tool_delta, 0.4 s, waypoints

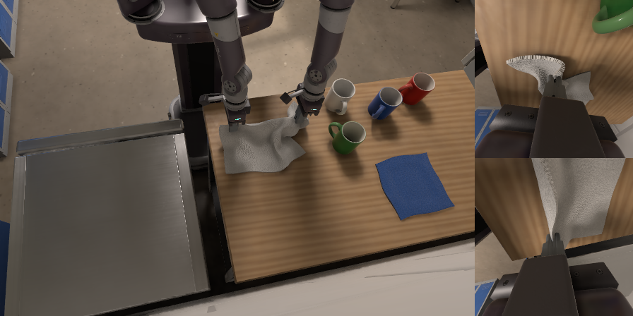R 51 897 487, 1 99 -11, 20 -11 -97, 3. L 272 898 527, -3 99 -13, 20 -12 -97, 3. Camera 987, 7 92 39, 100 -7 0

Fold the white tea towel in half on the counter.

R500462529512500500502 L502463529512500499499
